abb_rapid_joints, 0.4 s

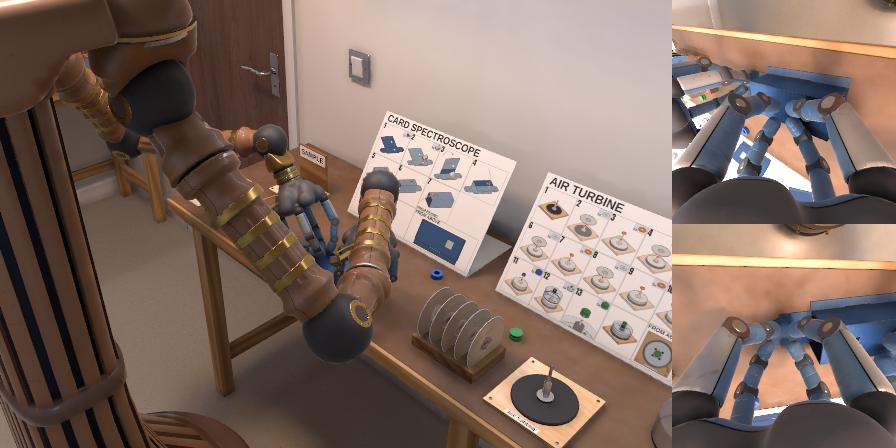R joints 81 48 -107 116 52 -90 -7, 509 -270 33, 0 16 -99, 68 72 12, 21, tips 0 -20 179, 21 0 179, 0 20 179, -28 -6 182. L joints 44 37 -98 111 50 -69 23, 502 -134 74, 3 -57 -82, -74 54 -41, 17, tips 0 16 176, 20 0 179, 0 -21 179, -17 0 177. Torso joints 454. Base. Camera -346 -1121 978, 57 62 -54, 74 -68 -1
T_ROB_R: MoveAbsJ [81.0,47.5,-107.2,116.0,52.1,-90.0,-7.2], vmax, fine, tool0;
T_ROB_R: g_MoveTo 21.1;
T_ROB_R: Set_thumb [0.0,-20.4,178.9];
T_ROB_R: Set_index [20.8,-0.1,178.7];
T_ROB_R: Set_middle [0.1,20.4,178.8];
T_ROB_R: Set_ring [-28.4,-5.5,182.1];
T_ROB_L: MoveAbsJ [43.6,37.4,-98.4,111.5,50.2,-69.0,23.5], vmax, fine, tool0;
T_ROB_L: g_MoveTo 17.4;
T_ROB_L: Set_thumb [0.0,16.4,176.4];
T_ROB_L: Set_index [20.5,0.4,178.7];
T_ROB_L: Set_middle [-0.2,-20.6,178.6];
T_ROB_L: Set_ring [-16.8,0.1,177.2];
Set_torso [453.7];
Set_base [0.0,0.0,0.0];

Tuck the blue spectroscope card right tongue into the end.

T_ROB_R: MoveAbsJ [82.2,48.3,-106.7,115.5,54.2,-89.3,-9.8], vmax, fine, tool0;
T_ROB_R: Set_thumb [0.0,-20.6,179.0];
T_ROB_R: Set_index [20.8,0.0,179.5];
T_ROB_R: Set_middle [0.1,20.3,179.3];
T_ROB_R: Set_ring [-8.0,8.8,171.4];
T_ROB_L: MoveAbsJ [43.4,36.9,-98.9,110.3,49.7,-68.3,23.1], vmax, fine, tool0;
T_ROB_L: g_MoveTo 43.9;
T_ROB_L: Set_thumb [0.0,42.4,186.4];
T_ROB_L: Set_index [20.7,0.4,178.8];
T_ROB_L: Set_middle [-0.3,-20.7,178.6];
T_ROB_L: Set_ring [-37.0,7.7,184.3];
Set_torso [452.4];
Set_base [0.0,0.1,0.1];
